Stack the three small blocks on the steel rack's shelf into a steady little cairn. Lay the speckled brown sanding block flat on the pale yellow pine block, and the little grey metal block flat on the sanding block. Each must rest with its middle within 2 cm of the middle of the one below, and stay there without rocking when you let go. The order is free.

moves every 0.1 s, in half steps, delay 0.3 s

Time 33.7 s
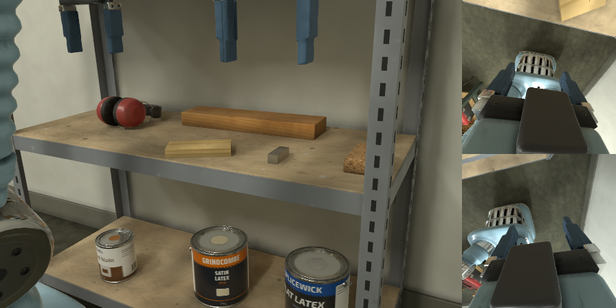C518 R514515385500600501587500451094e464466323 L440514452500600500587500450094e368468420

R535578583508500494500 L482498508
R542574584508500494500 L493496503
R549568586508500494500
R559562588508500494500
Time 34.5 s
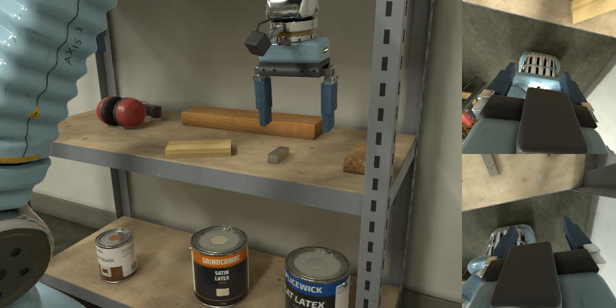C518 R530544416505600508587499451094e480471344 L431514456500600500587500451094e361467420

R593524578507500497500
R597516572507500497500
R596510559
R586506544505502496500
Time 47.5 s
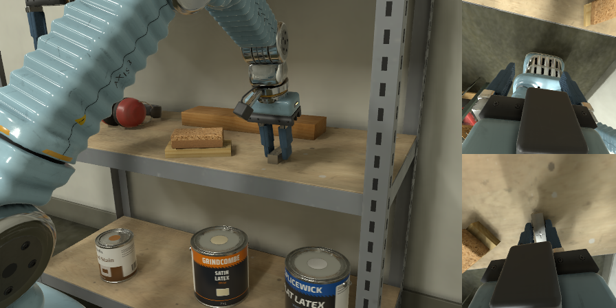C518 R526569457513597523587500451021e487484375 L420514462500600500587500451094e354467419

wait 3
R500486500
R496472502
R486450504
R471434508
R443432519
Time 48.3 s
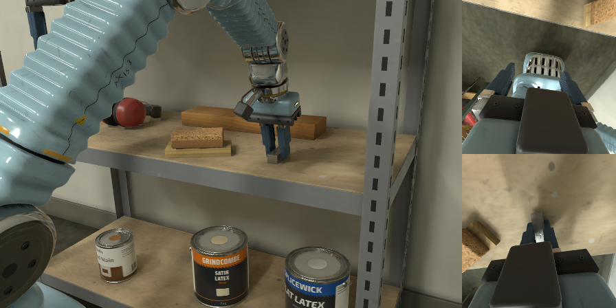C518 R526569457513597522587500451021e487484375 L420514462500600500587500451094e354467419

R419444529
R400458535
R392468538
R389478540
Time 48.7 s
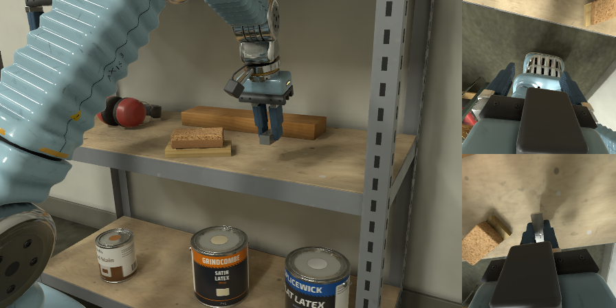C518 R520558459513597523587500451021e483481374 L420514462500600500587500451094e354467419

R394486538
R407496532
R426504524
R454510515
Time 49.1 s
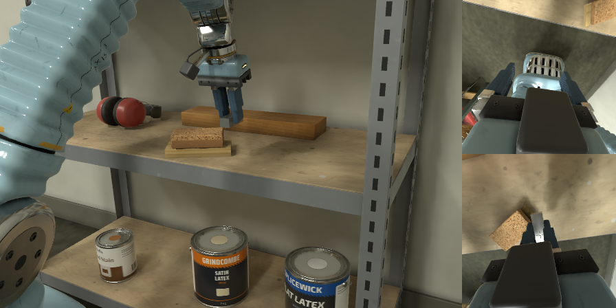C518 R500551467513597522587500451021e475478377 L420514462500600500587500451094e354467419

R479510507
R494506500
hold
R499498498
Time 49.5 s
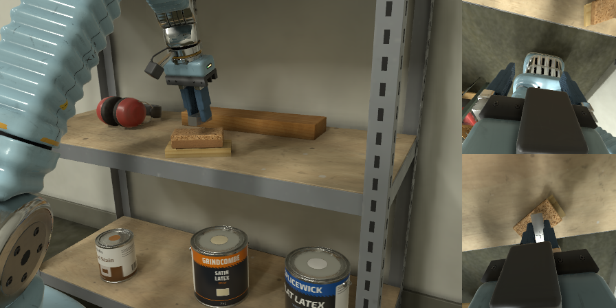C518 R485553473513597522587500451021e469478382 L420514462500600500587500451094e354467419

hold
hold
hold
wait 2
R501496497
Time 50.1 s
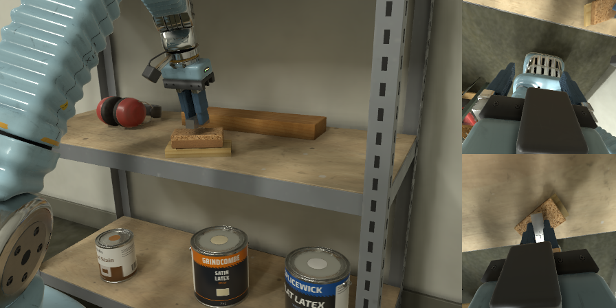C518 R484554473513597523587500451021e469478382 L420514462500600500587500451094e354467419

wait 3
R500506500
R499514498
R499516498
R499510498
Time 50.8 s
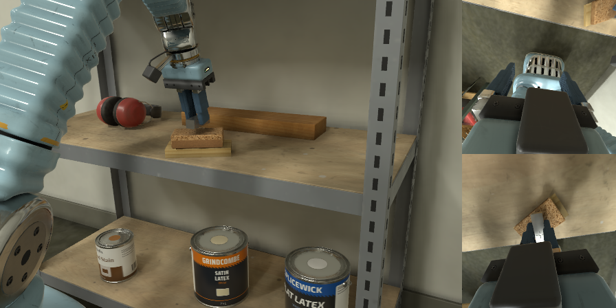C518 R485554472513597523587500451021e469478381 L420514462500600500587500451094e354467419

R500506500
hold
hold
R499498498
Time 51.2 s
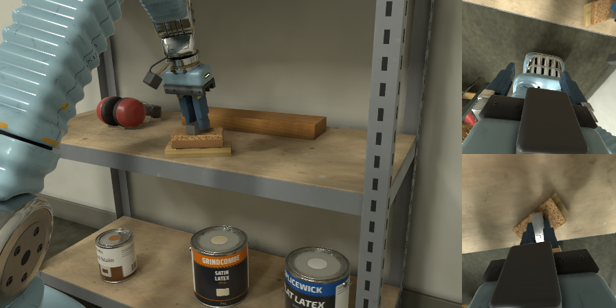C518 R484557472513597523587500451021e470479382 L420514462500600500587500451094e354467419

hold
hold
hold
R499496498
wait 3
R500496500500500500515
R500496500500500500512
hold
R499498498
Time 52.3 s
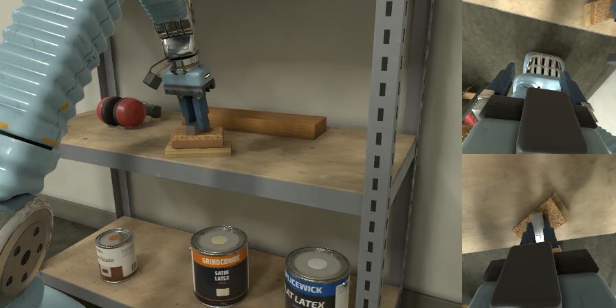C518 R484557472513597523587500451021e470479382 L420514462500600500587500451094e354467419

R499494498500500500540
R499484498500500500540
R498472496502500499540
R493462488502500499540
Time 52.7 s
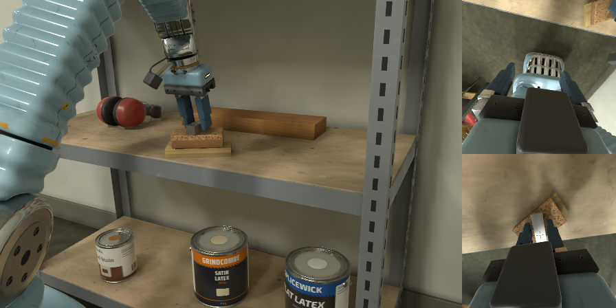C518 R484557473513597522587500451033e470479382 L420514462500600500587500451094e354467419

R487460473
R472474449
R461488427
R452494412
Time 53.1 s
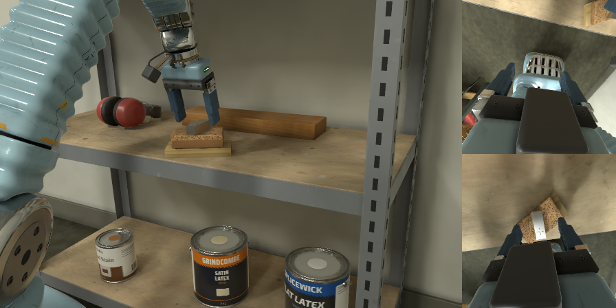C518 R484551471513596523587500451090e469476378 L420514462500600500587500451094e354467419

R451494410
R458492420
R466492438
R479494459
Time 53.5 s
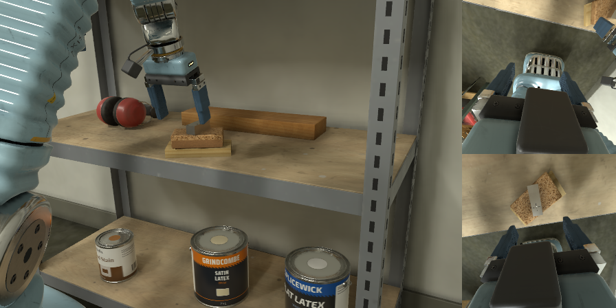C518 R476549457513596524587500451094e467469364 L420514462500600500587500451094e354467419

R488494477
R494496490
hold
hold
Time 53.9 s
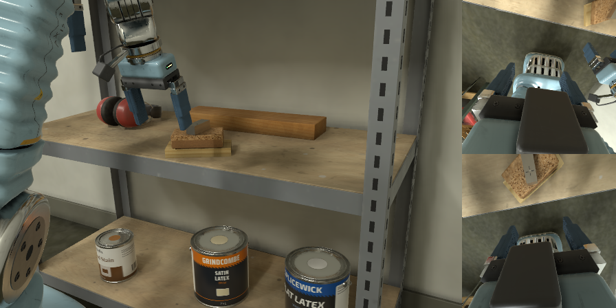C518 R470548446513596523587500451094e466467356 L420514462500600500587500451094e354467419

hold
hold
hold
hold
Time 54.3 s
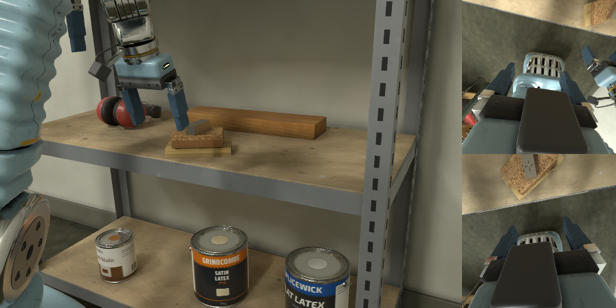C518 R469548445513596523587500451094e466467356 L420514462500600500587500451094e354467419

hold
hold
hold
hold
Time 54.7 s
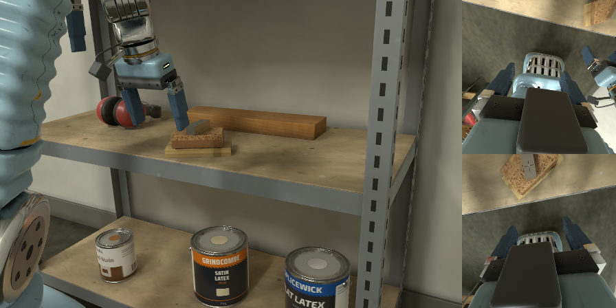C518 R469548445513596523587500451094e466467356 L420514462500600500587500451094e354467419

hold
hold
hold
hold
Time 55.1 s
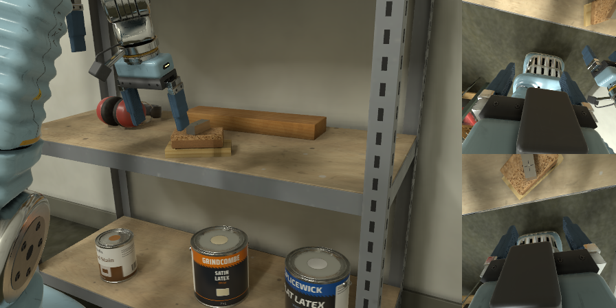C518 R469548445513596523587500451094e466467356 L420514462500600500587500451094e354467419

done
